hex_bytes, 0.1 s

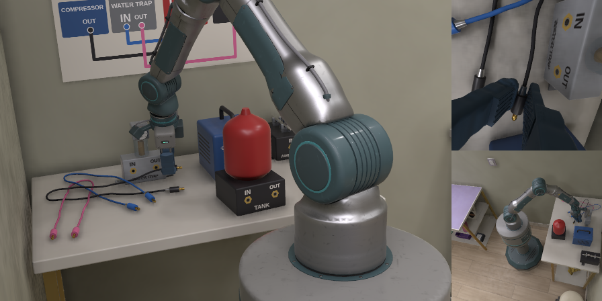R -175 554 1488, -3 94 33, -7 -33 94, 12. Base. Camera 606, -2 33 94, 100 5 0

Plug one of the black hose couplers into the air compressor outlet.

7A88047747F587771AFFF800800800
